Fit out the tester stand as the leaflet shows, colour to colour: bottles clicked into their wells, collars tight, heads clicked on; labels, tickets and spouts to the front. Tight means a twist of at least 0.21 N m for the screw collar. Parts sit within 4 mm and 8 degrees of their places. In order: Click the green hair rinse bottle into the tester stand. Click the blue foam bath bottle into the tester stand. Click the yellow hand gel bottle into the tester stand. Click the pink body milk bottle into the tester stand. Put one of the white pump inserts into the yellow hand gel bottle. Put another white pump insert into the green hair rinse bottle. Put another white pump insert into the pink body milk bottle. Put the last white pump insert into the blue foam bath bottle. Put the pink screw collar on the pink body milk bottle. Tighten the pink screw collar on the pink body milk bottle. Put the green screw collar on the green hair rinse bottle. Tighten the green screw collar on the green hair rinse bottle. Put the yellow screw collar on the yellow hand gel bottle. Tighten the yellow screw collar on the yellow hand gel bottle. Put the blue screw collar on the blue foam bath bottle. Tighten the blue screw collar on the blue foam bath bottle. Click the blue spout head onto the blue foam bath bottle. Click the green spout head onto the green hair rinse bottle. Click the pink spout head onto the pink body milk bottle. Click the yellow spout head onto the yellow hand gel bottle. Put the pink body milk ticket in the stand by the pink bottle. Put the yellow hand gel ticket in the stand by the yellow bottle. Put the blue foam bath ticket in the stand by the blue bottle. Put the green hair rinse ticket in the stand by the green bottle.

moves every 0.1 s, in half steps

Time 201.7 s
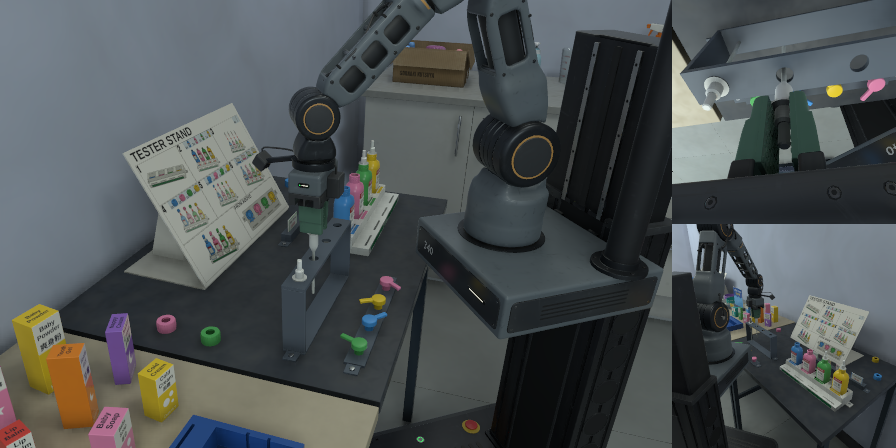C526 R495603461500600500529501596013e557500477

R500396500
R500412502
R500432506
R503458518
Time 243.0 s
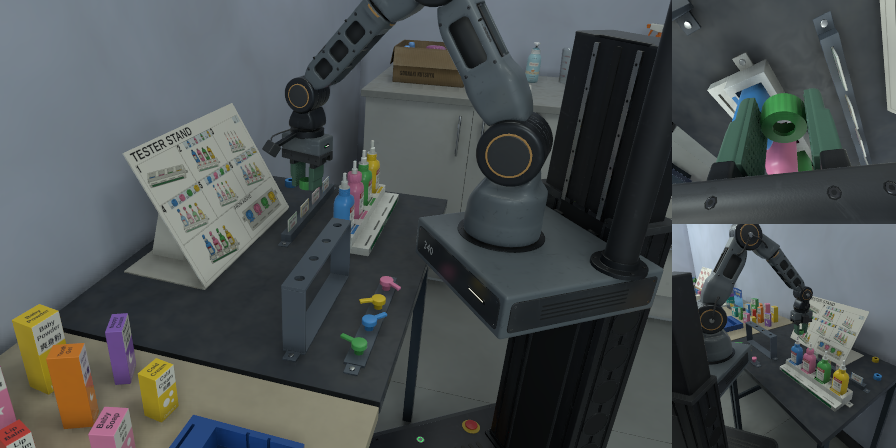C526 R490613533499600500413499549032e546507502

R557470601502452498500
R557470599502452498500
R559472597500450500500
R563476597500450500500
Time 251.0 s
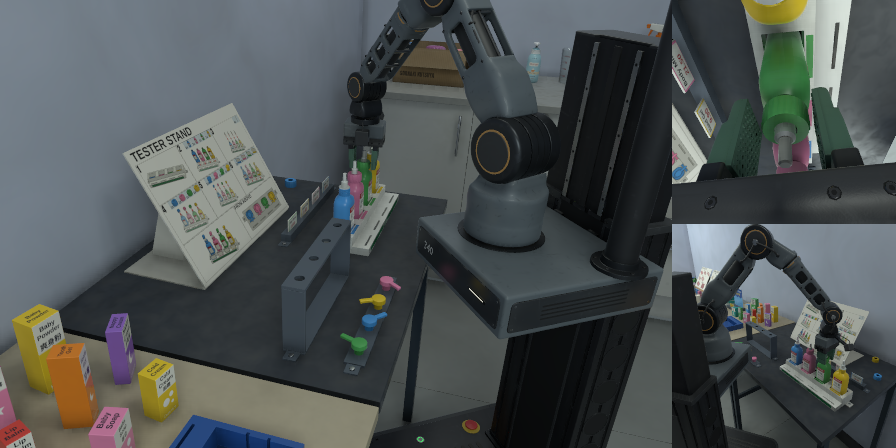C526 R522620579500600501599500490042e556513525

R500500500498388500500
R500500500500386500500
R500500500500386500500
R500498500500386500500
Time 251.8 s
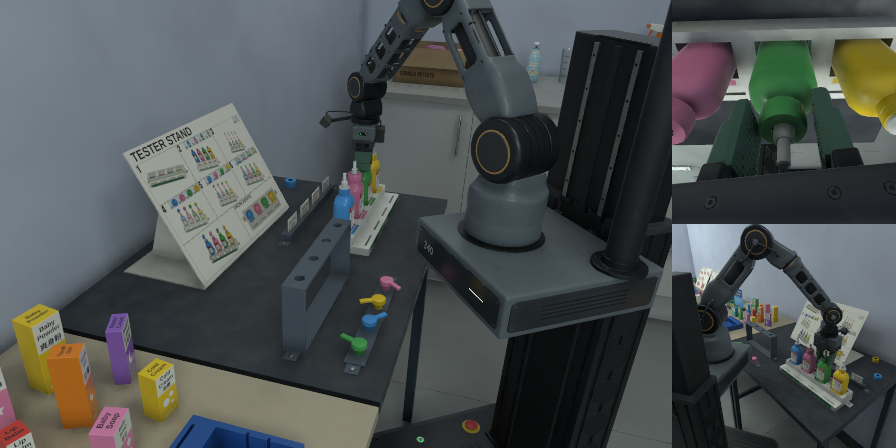C526 R522620579500600500504500600042e556513525

R500500500500386500500
R500500500500388500500
R500498500500390500481
R500498500500422500500
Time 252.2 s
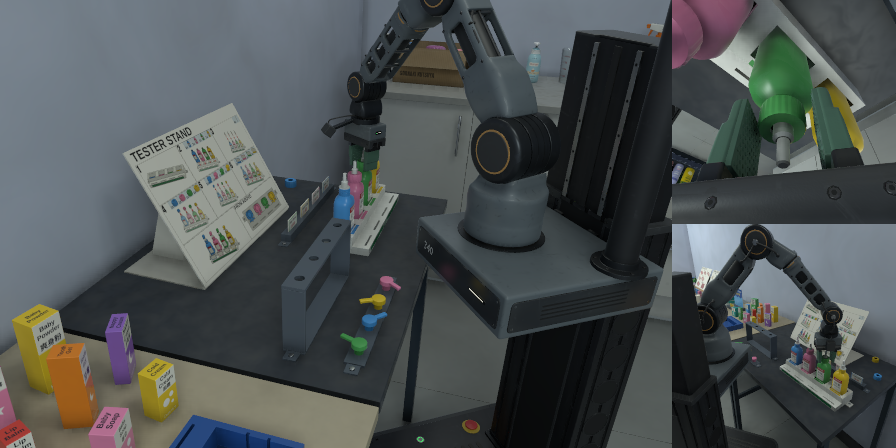C526 R522620579500600500432500573042e556513525

R500500500500466500500
hold
hold
hold
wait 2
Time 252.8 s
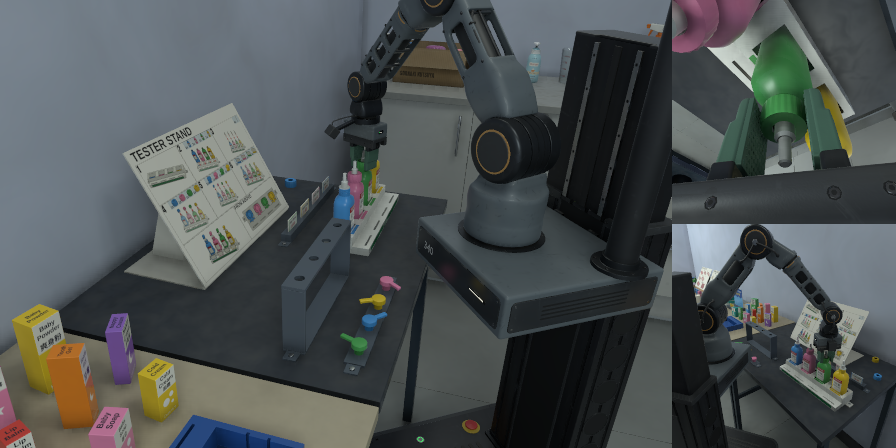C526 R522620578500600500427500568032e556513525

R498500502500522500500
R498500502500546500500
R498500502500574500500
R498500502500594500500
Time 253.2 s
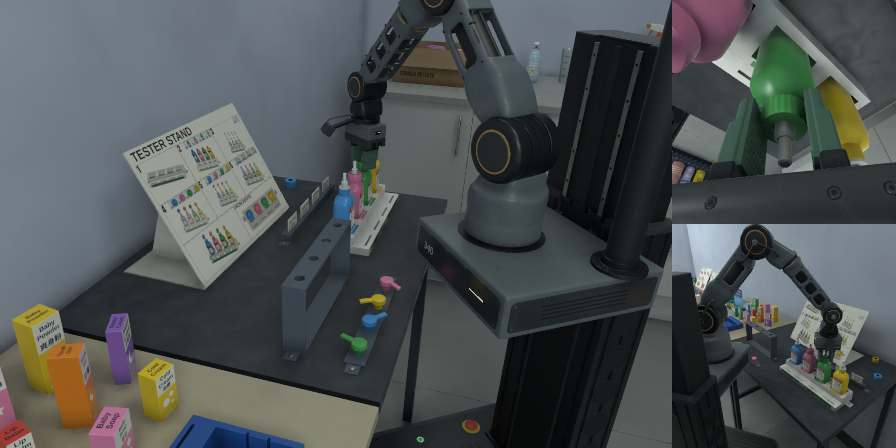C526 R522620578500600500449500586032e556513525

R498500502500606500500
R498500502502608500500
R498500502502608500500
R498500502500608500500
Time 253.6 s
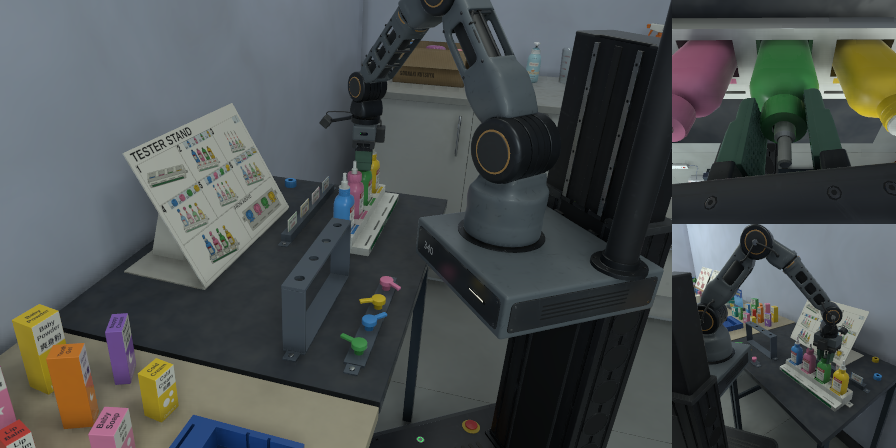C526 R522620578500600500512500599032e556513525

R498500502500608498500
R498500502500608498500
R498500502500608498500
R498500502502608498500
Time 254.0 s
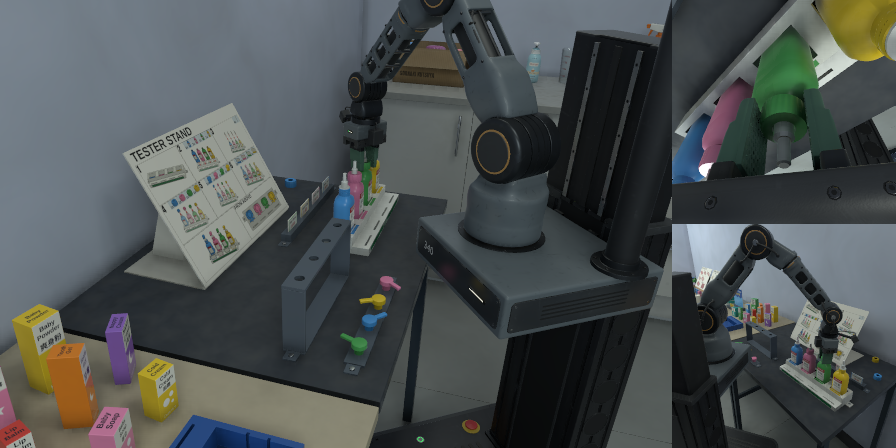C526 R522620578500600500583501556032e556514525

R498500502502608498500
R498500502500606498500
R498500502500608498500
R498500502500608498500
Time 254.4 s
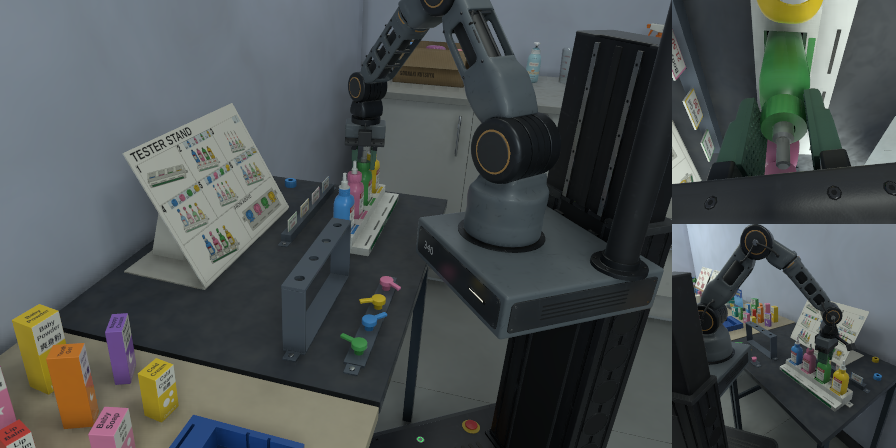C526 R522620578499600500599501483032e556514525

R498500502500608498500
R498500502500608498500
R498500502500608498500
R498500502500602498500
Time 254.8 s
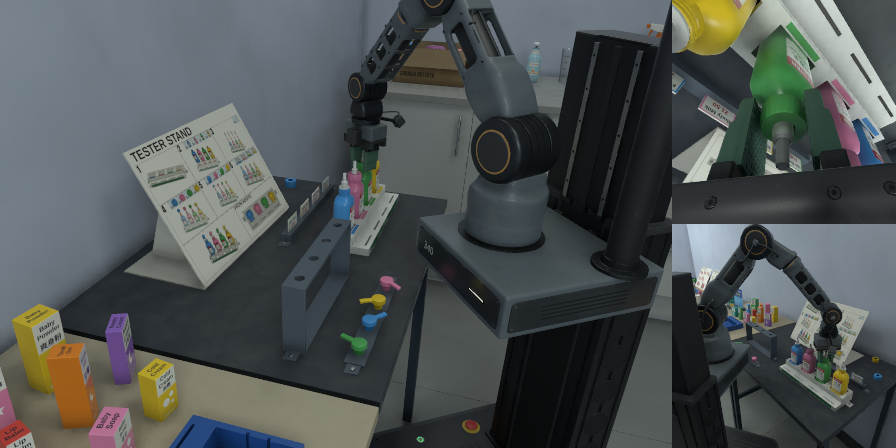C526 R522620578499600500560500420032e556514525

R498500502500582498500
R498500502500558500500
R498500502500546500500
R498500502500542500500
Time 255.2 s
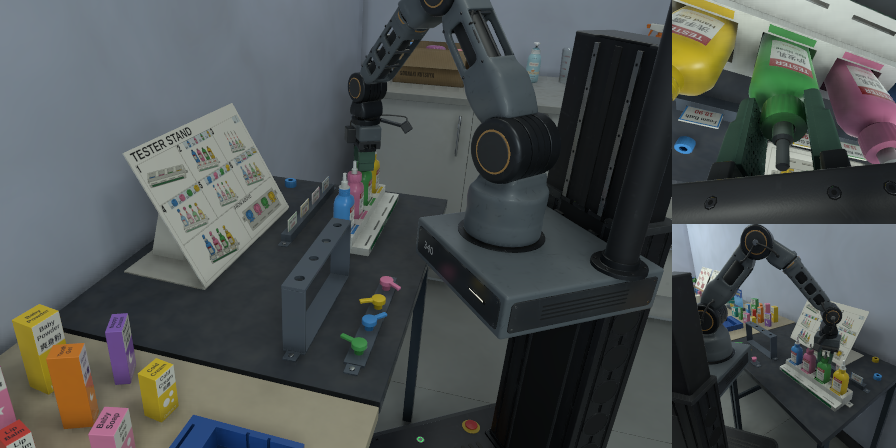C526 R522620578500600500518500402032e556514525

R498500500500528500500
R498500500500514500500
hold
hold
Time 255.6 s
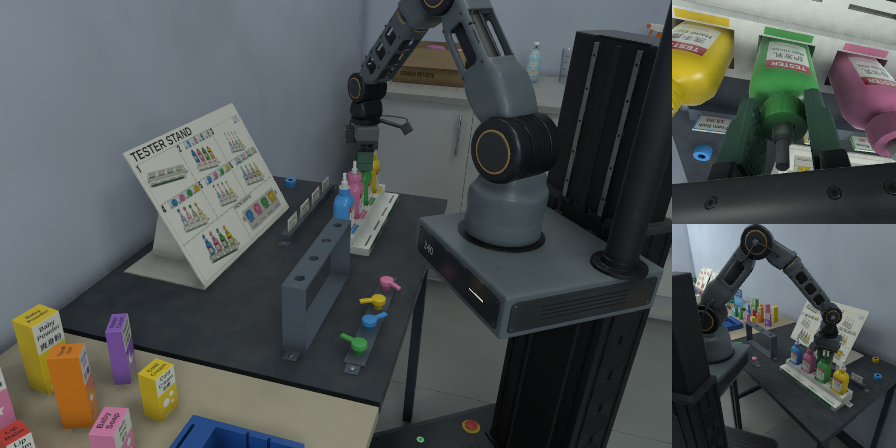C526 R522620578500600500507500400032e556514525

R498500502500506500517
hold
hold
hold
hold
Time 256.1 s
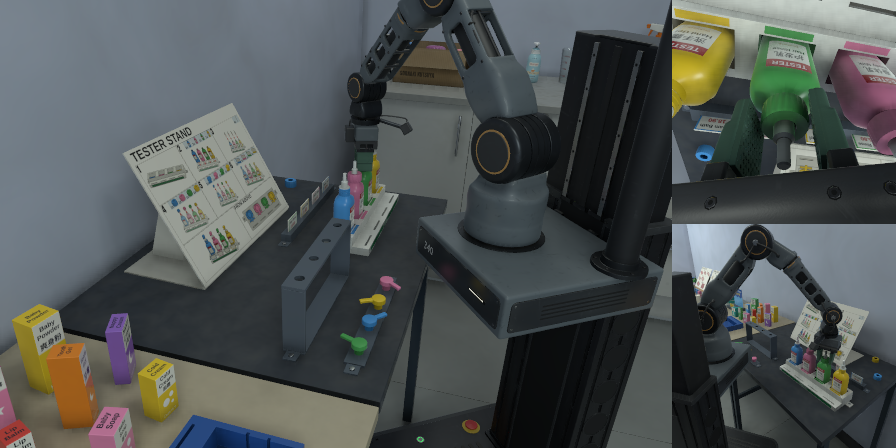C526 R522620579500600500506500400038e556514525

hold
hold
hold
R500490500
R500472498
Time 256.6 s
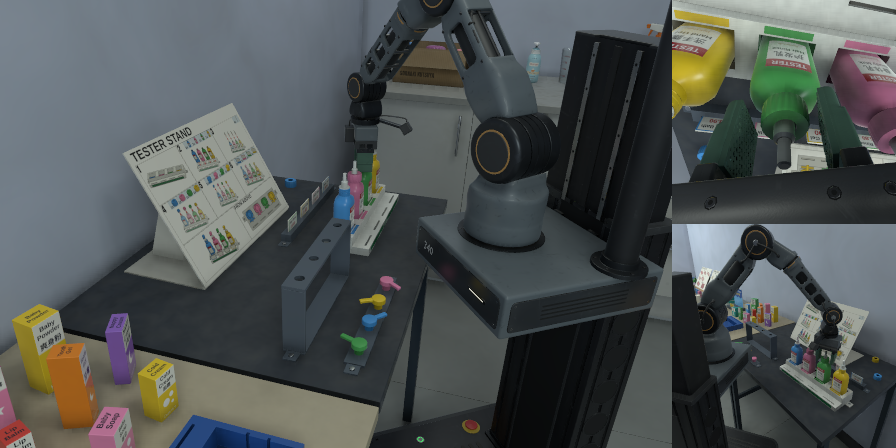C526 R521620579500600500505500400049e556513525

R500452498
R500440500
R500444498500494500500
R498464494500482500500
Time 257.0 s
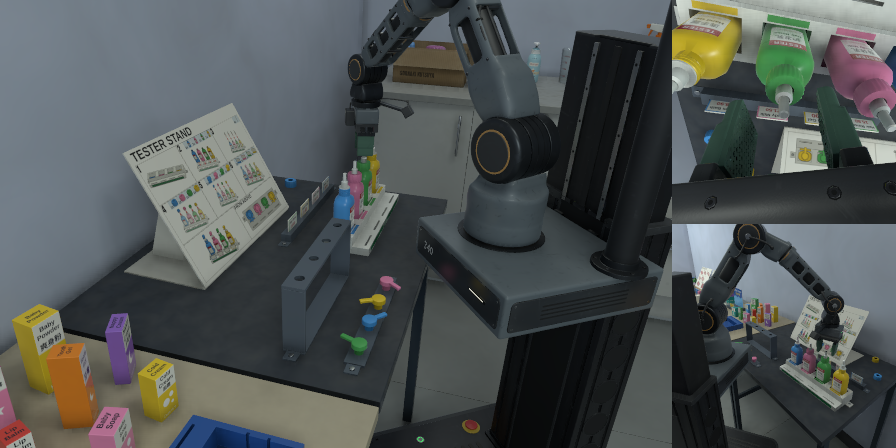C526 R521609578500600501506501400049e559509520

R495484486498466500500
R493494480498448500500
R491496474500436500500
R492498470500428500500
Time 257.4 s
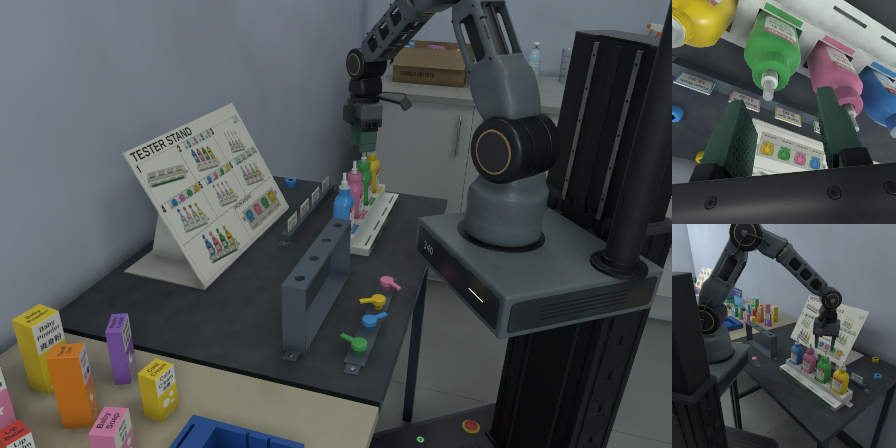C526 R520606575500600500533500406049e559507517

R490498469500424500500
R489498471500424500500
R490498469500426500500
R490498469500424500500
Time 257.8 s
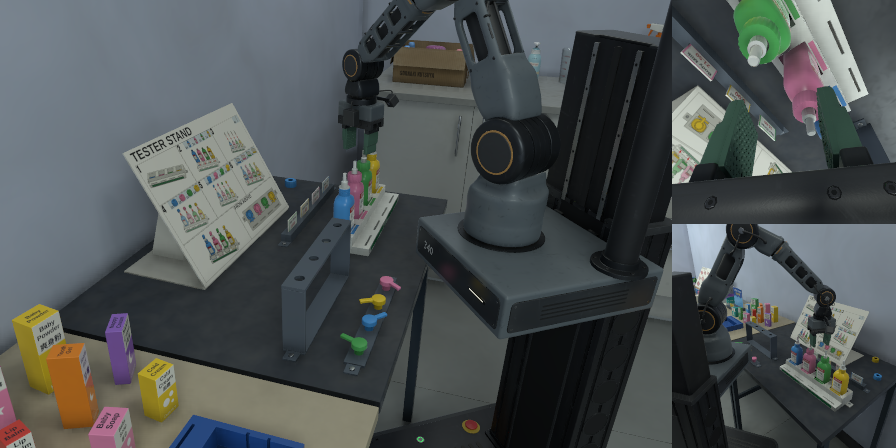C526 R518606569500600500577500436049e559506514

R490498469500424500500
R492498470500424500500
R492498470498426500500
R490498469498426500500
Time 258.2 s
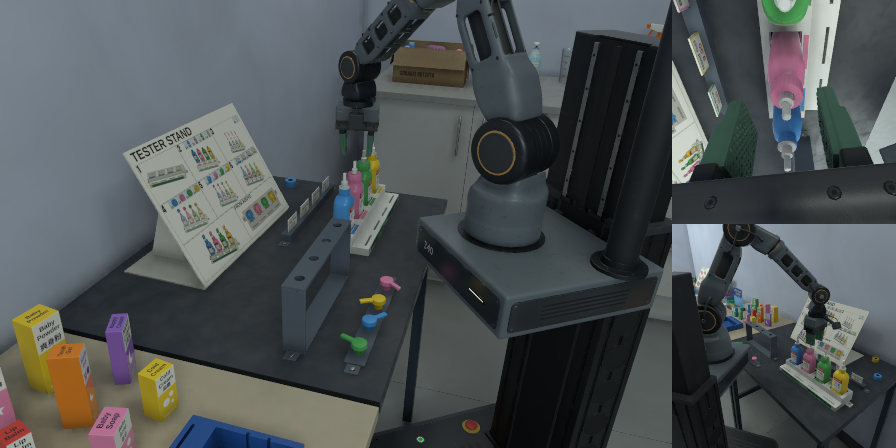C526 R516606562500600500600500493049e560504510

R490498469500424500500
R490498469500424500500
R492498470500424500500
R489498471500424500500
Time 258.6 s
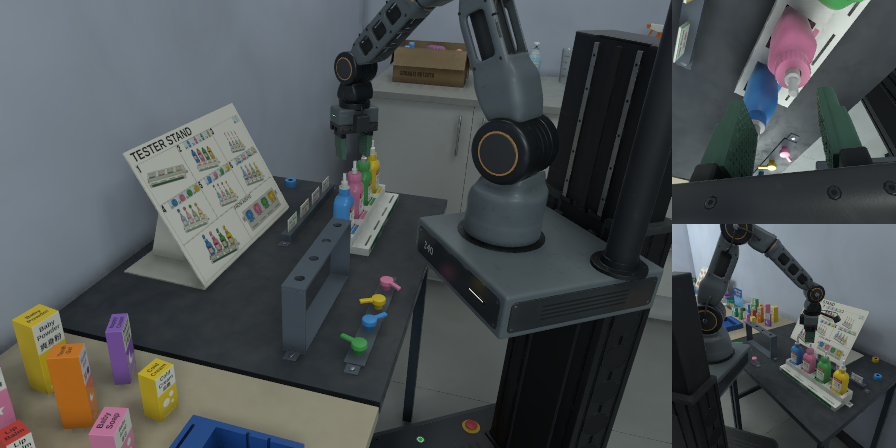C526 R514605555500600500589500546049e560503507

R489498471500424500500
R490498469498426500500
R492498470498426500500
R490496469500424500500
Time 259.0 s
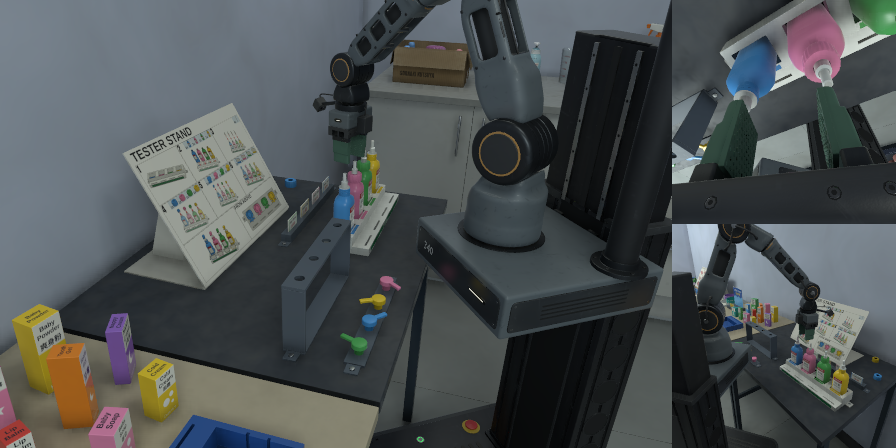C526 R512605549500600500552500585049e560502504

R490498469500424500500
R490498469500424500500
R491498472500428500500
R491498474500432500500
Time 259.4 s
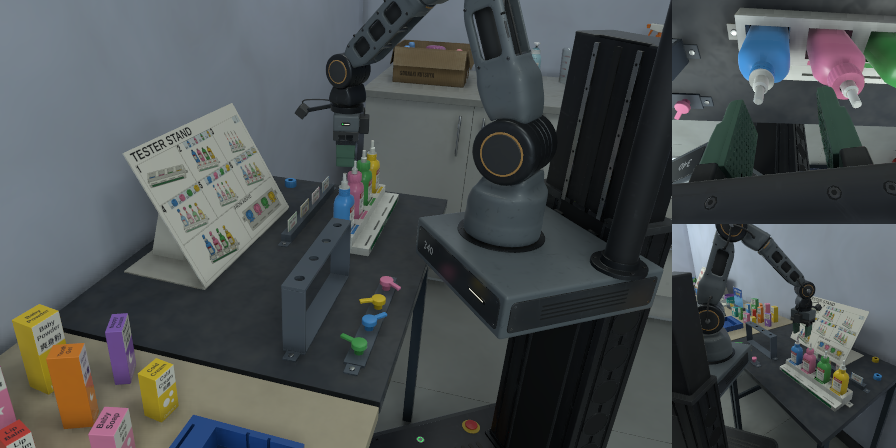C526 R510604544500600501507499600049e561501501

R493498476498440500500
R495498482498454500500
R497500488500472500500
R498500496500488500500
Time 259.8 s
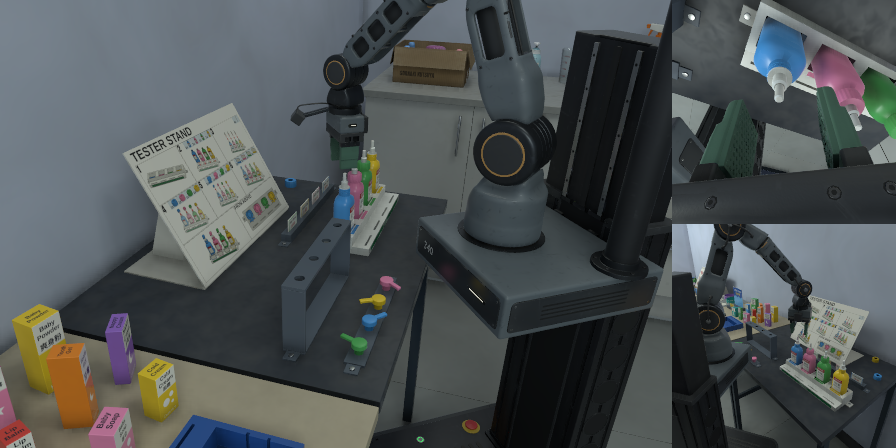C526 R508604539500600500468500595049e561501499

hold
R500500500
hold
B499500498
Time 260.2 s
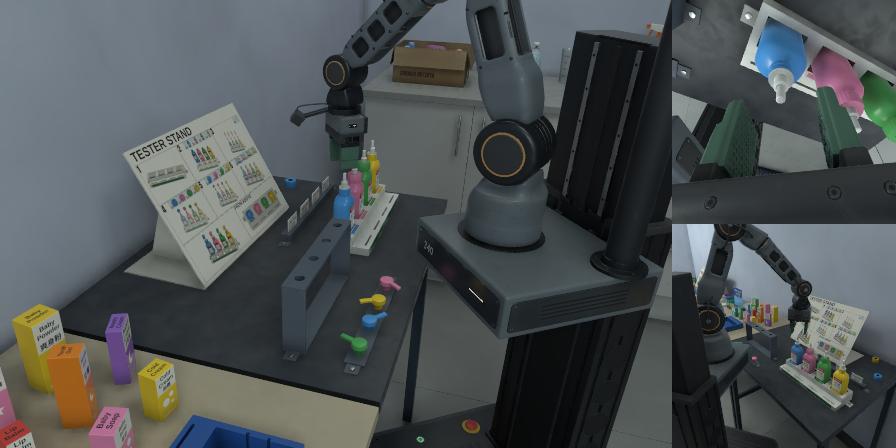C526 R508604539500600500466500594049e561501499

B497500492
B495500483
B492500474
R500500502 B489500465
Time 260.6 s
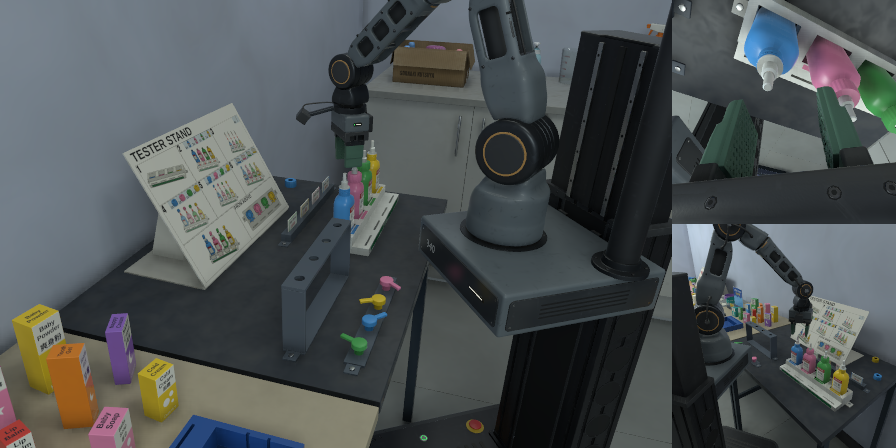C526 R511604542500600500469500595049e563501501

B486501457
B483501449
B481501443
R502500500 B478501437
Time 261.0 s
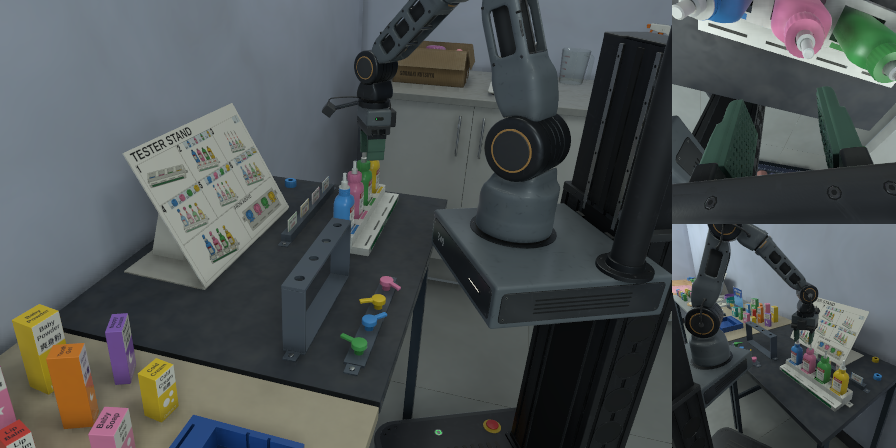C526 R527604556500600500483500599049e572501508

B477502430
B475502425
B474502422
R500498500 B472502420
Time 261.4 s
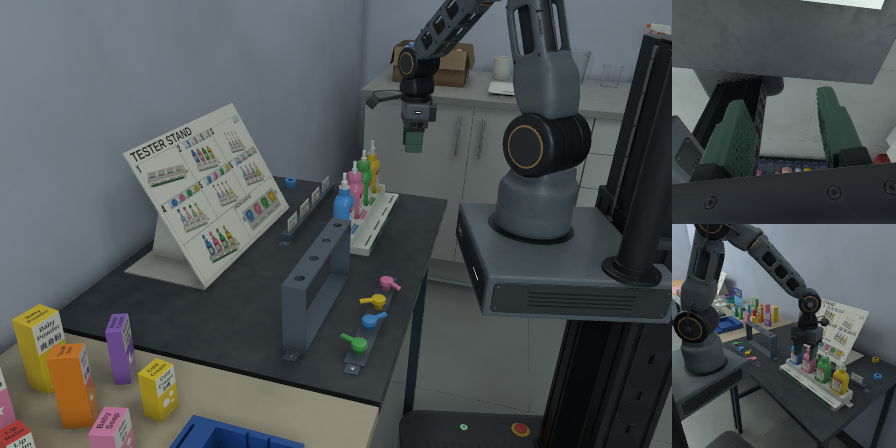C526 R553604571500600500505500600049e587501515

B472502416
B471502414
R500500500 B471502413
B471502414
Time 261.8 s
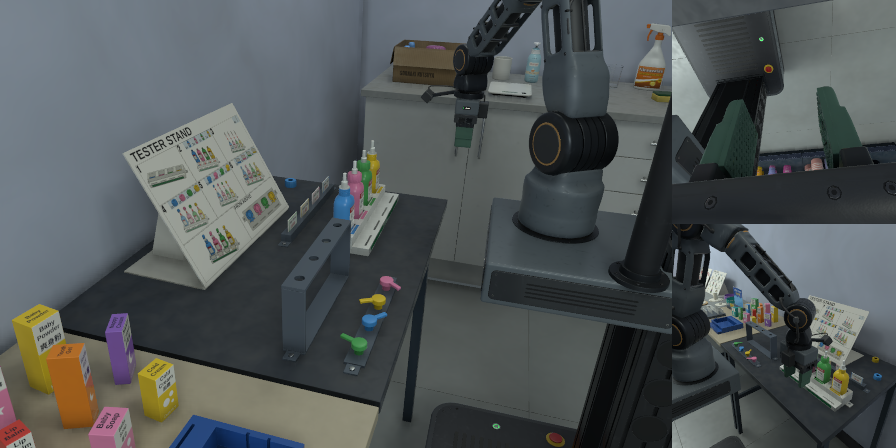C526 R582604581500600500526500597049e605501518

B472502415
B473502418
B474502421
B475502426
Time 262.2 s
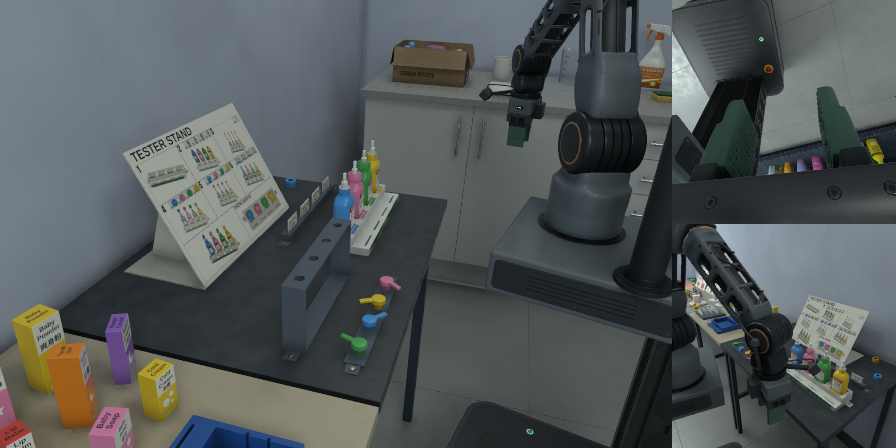C526 R621604584500600500551500586049e623501518

B476502431
B478502437
B481502444
B484501451
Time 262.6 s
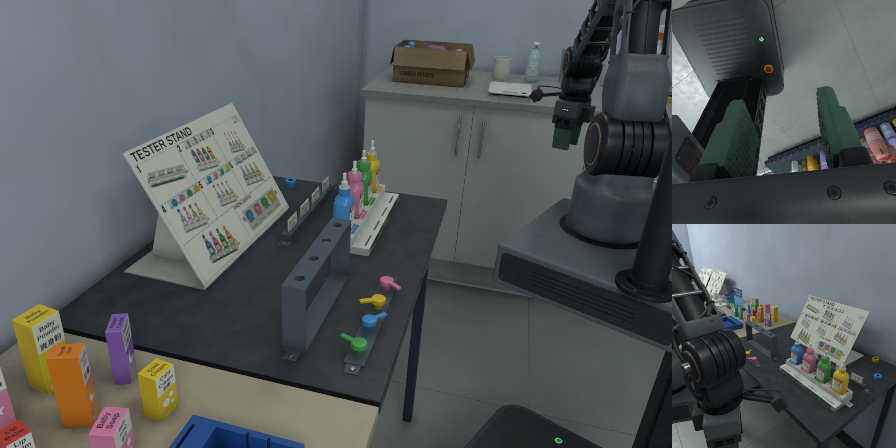C526 R647604579500600500566500575049e637501514

R498500500 B486501459
B488501466
B491501474
B495501483
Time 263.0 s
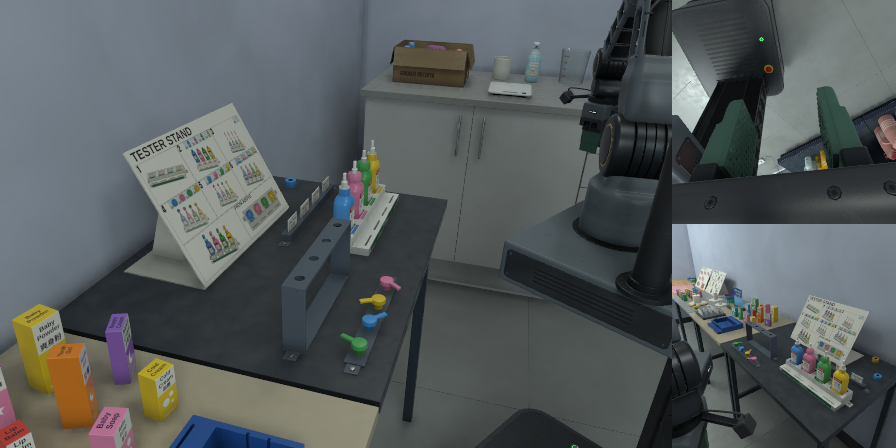C526 R661604575500600500574500568049e645501511

R496500502
B503501502
B512501512
B524501523
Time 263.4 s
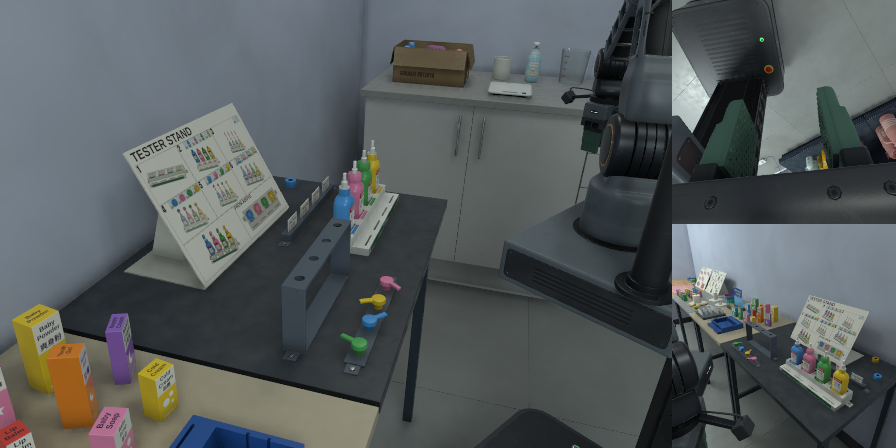C526 R660604576500600500573500568049e643501512

B535502532
R498502502500498500500 B544502540
B552503548
R498500500 B559503556
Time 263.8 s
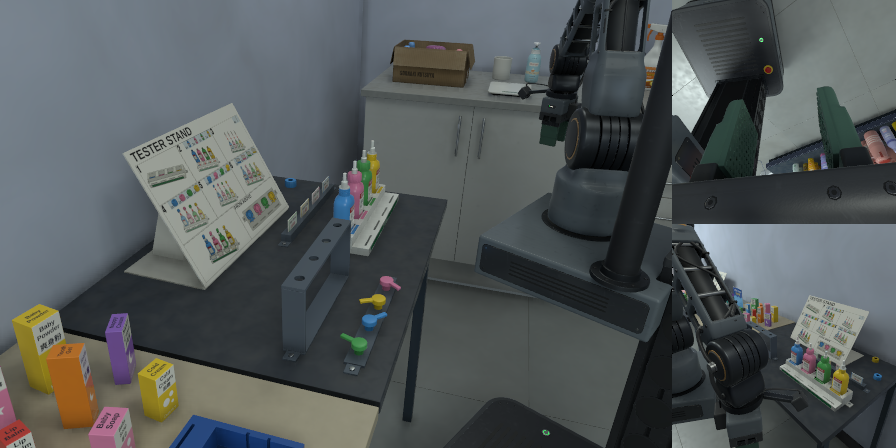C526 R635604589500600500564500577049e627501524

R496500502 B564504563
B568504567
B570505570
R498500500 B570505569
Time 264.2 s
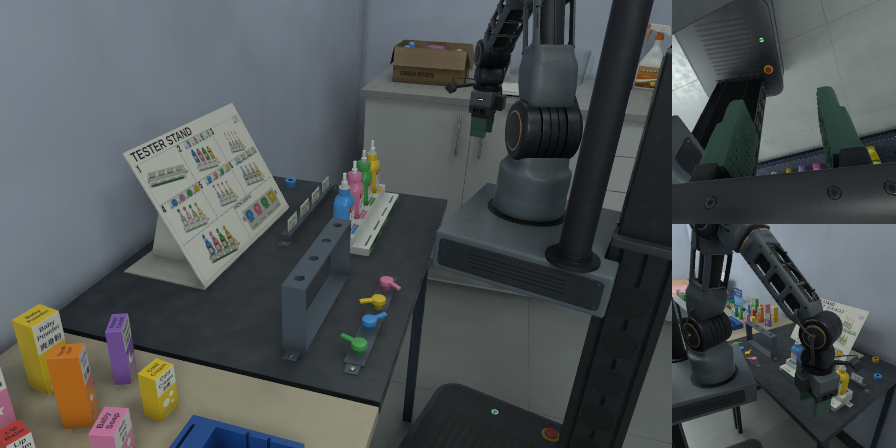C526 R593604604500600500548500588049e598501538

B568504567
B564504562
B559503559
B552503552
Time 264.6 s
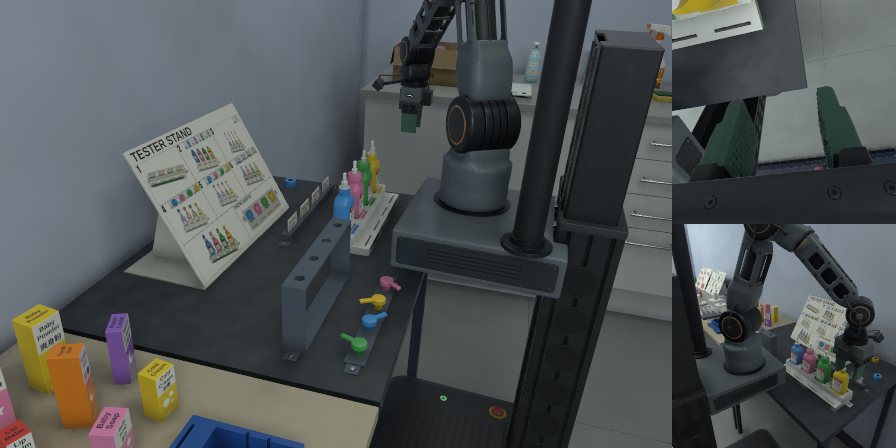C526 R549604610500600500530500595049e567501546

B544502542
B535501533
R502500500 B524501521
R504500500 B513500511
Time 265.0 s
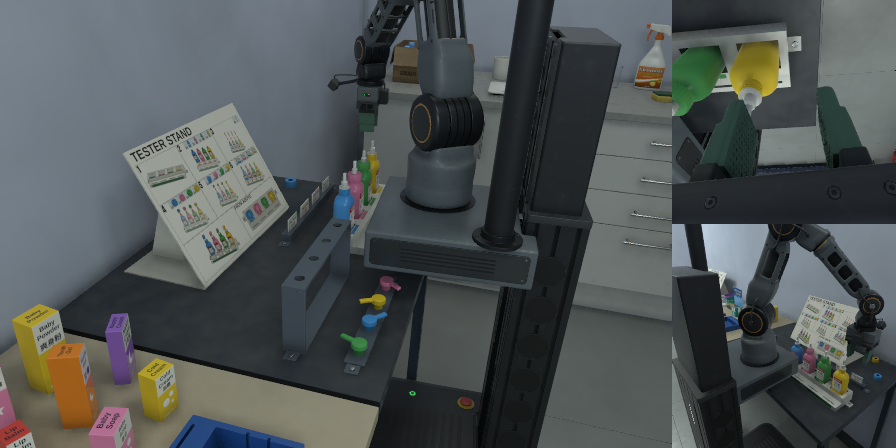C526 R524604609500600500520500598049e549501548

R506498500
hold
hold
hold
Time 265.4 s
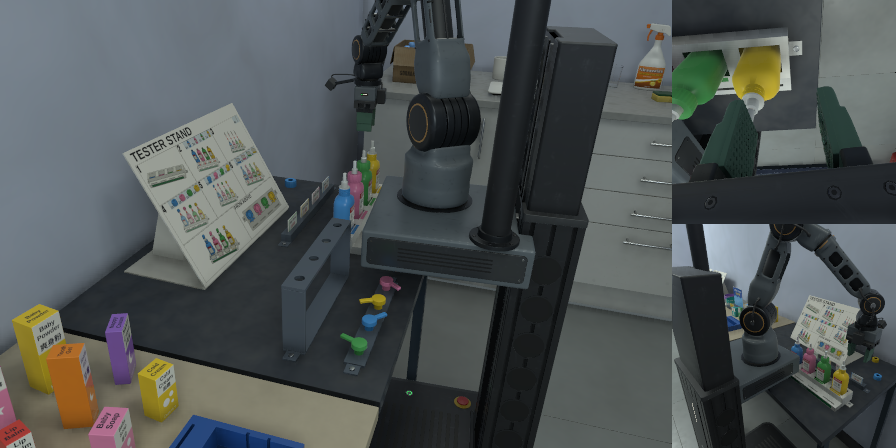C526 R524604610500600500520500598049e548501548

hold
hold
hold
hold
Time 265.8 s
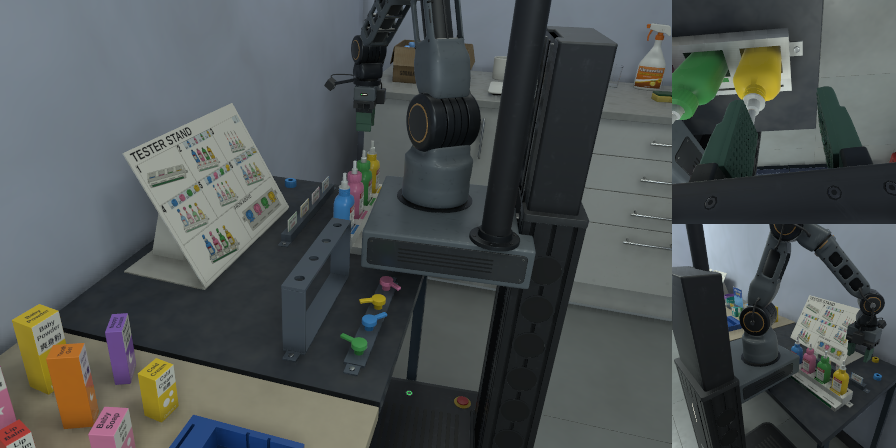C526 R524604609500600500519500598049e548501548

hold
R486508501
R466516502
R442528505500498500500
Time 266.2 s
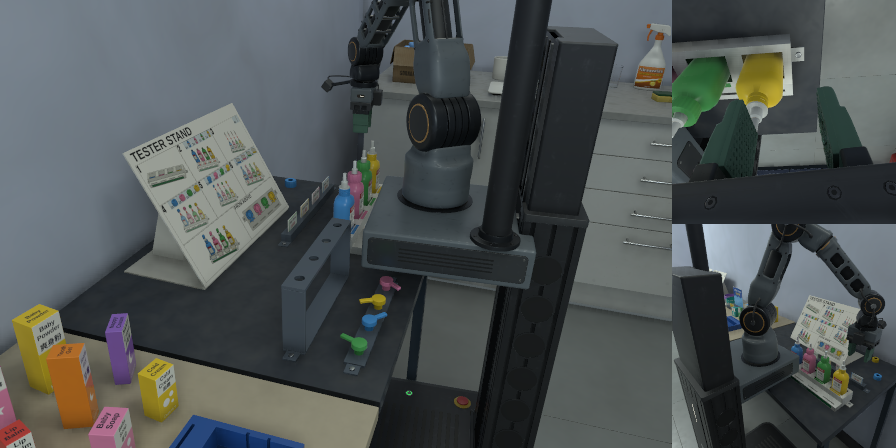C526 R520605610500600500519500598049e546501550

R424536506
R410542505500498500500
R404544505500498500500
R404546505
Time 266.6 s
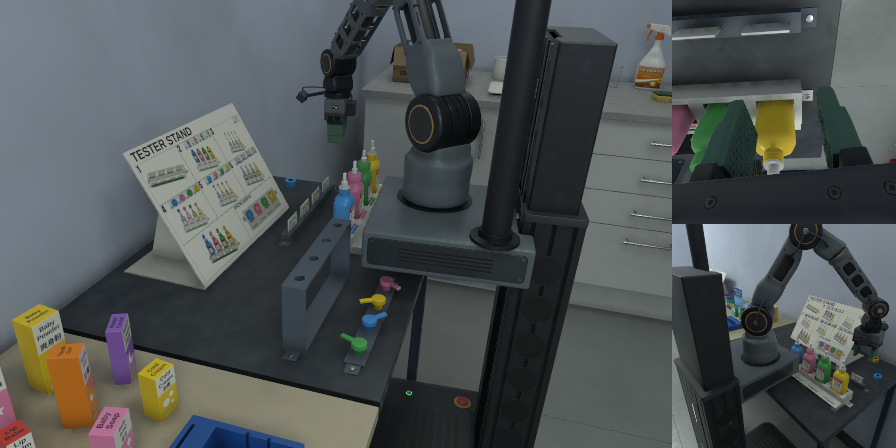C526 R503614611500600500518500598049e536507558

R404546507500498502500
R402546507500496502500
R402546507
R402546505
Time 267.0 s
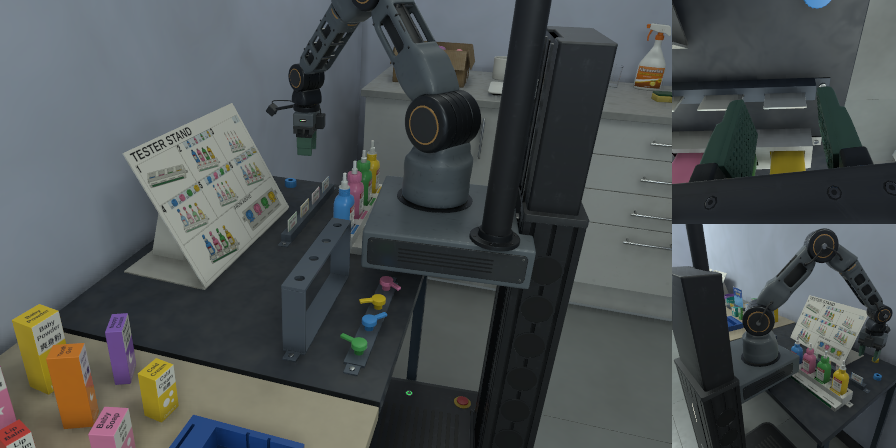C526 R483623612500600500516500599049e523517564

R404546507502498500500
R404546507
R402546507500496502500
R402546507
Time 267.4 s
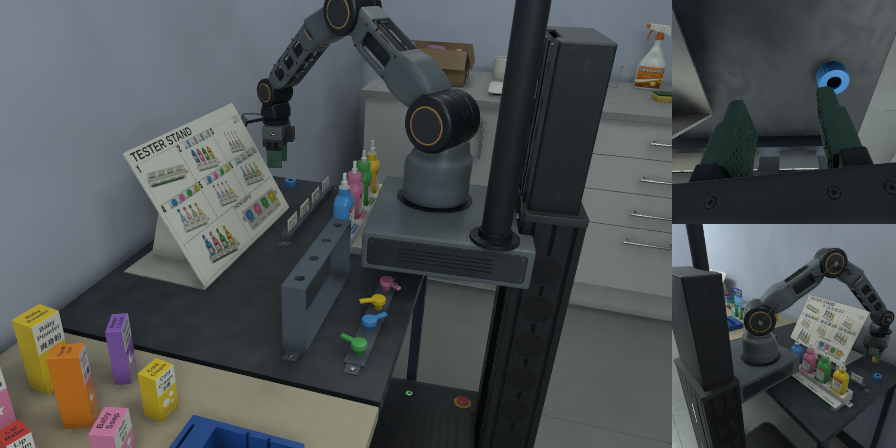C526 R462633614501600500514500599049e511530568

R404546507
R408544507502498500500
R414540506
R432532505500498502500
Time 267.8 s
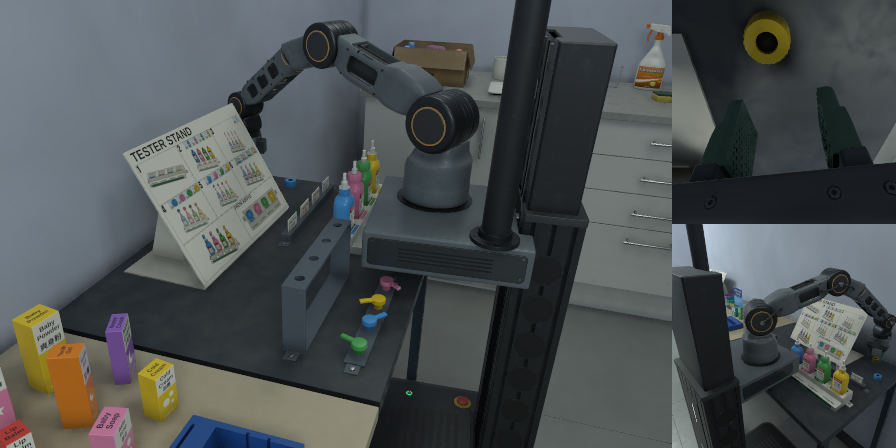C526 R443642615501600500513500599049e500548570

R454522504
R476510503
hold
hold
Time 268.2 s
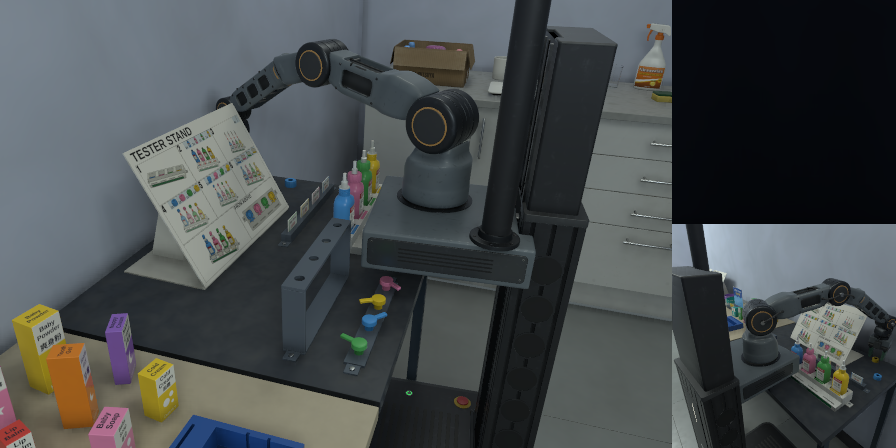C526 R437645615500600500512500599049e497556570

hold
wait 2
R500500502
hold
hold
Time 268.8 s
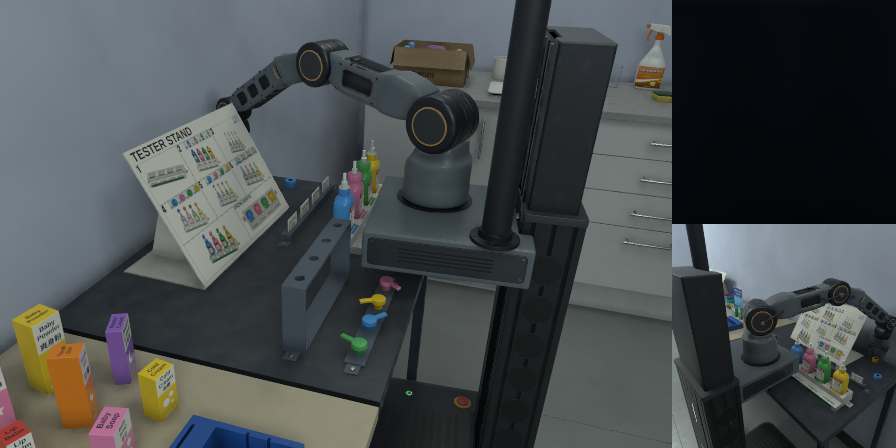C526 R437645616500600500512500599049e497556570

hold
R500512498
R500524496
R500532496
R500528498500498500474
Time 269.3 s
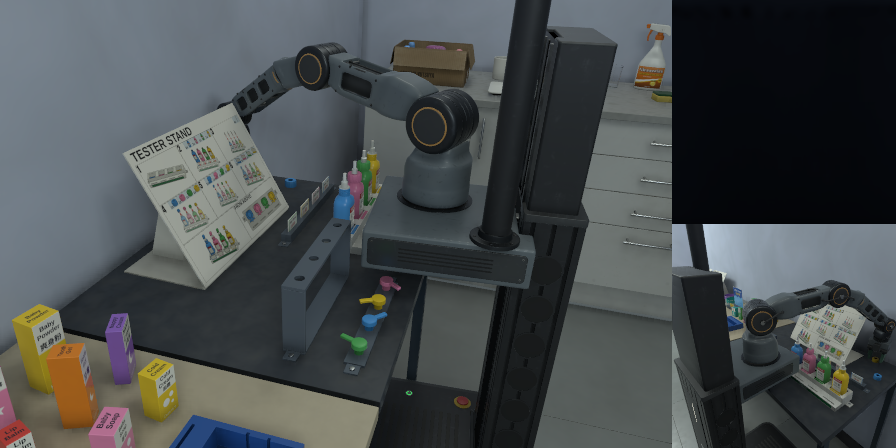C526 R437649615500600500512500599049e496558570

R500520498
hold
R500500500
hold
